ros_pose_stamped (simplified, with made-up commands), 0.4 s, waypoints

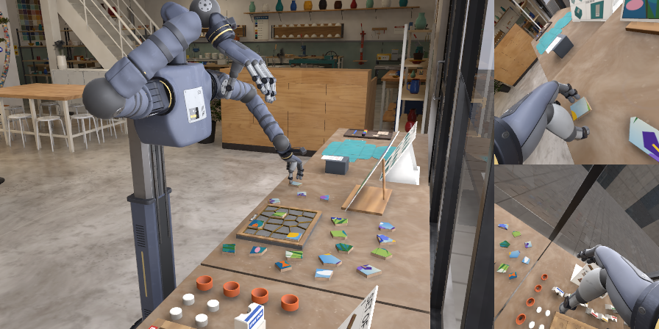R 479 -339 557, 0 0 -100, 100 0 0, 96, tips 15 -12 123, 21 106 124, 4 106 125, -13 107 122, -28 104 102. L 323 532 44, 0 0 -100, -21 -98 0, 61, tips 15 -9 124, 24 -85 126, 6 -85 125, -10 -40 66, -22 -39 59. Camera 895 -1270 696, -40 87 -29, 91 41 -1
right_pose: {position: {x: 0.4789, y: -0.3393, z: 0.5571}, orientation: {x: -0.707, y: -0.707, z: 0.000, w: 0.000}}
right_gripper: {position: 0.0960}
right_thumb: {thumb_x: 0.0150, thumb_y: -0.0120, thumb_z: 0.1231}
right_index: {index_x: 0.0211, index_y: 0.1056, index_z: 0.1242}
right_middle: {middle_x: 0.0040, middle_y: 0.1063, middle_z: 0.1253}
right_ring: {ring_x: -0.0125, ring_y: 0.1067, ring_z: 0.1216}
right_little: {little_x: -0.0281, little_y: 0.1044, little_z: 0.1022}
left_pose: {position: {x: 0.3233, y: 0.5320, z: 0.0439}, orientation: {x: 0.994, y: -0.105, z: 0.002, w: 0.002}}
left_gripper: {position: 0.0611}
left_thumb: {thumb_x: 0.0151, thumb_y: -0.0087, thumb_z: 0.1242}
left_index: {index_x: 0.0242, index_y: -0.0847, index_z: 0.1256}
left_middle: {middle_x: 0.0065, middle_y: -0.0851, middle_z: 0.1254}
left_ring: {ring_x: -0.0096, ring_y: -0.0405, ring_z: 0.0662}
left_little: {little_x: -0.0216, little_y: -0.0391, little_z: 0.0592}

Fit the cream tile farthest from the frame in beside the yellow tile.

right_pose: {position: {x: 0.4790, y: -0.3396, z: 0.5570}, orientation: {x: -0.707, y: -0.707, z: 0.000, w: 0.000}}
left_pose: {position: {x: 0.3187, y: 0.5466, z: 0.0349}, orientation: {x: 0.996, y: -0.087, z: -0.002, w: 0.000}}
left_gripper: {position: 0.0613}
left_index: {index_x: 0.0242, index_y: -0.0849, index_z: 0.1256}
left_middle: {middle_x: 0.0065, middle_y: -0.0852, middle_z: 0.1254}
left_ring: {ring_x: -0.0096, ring_y: -0.0405, ring_z: 0.0663}
left_little: {little_x: -0.0216, little_y: -0.0397, little_z: 0.0586}
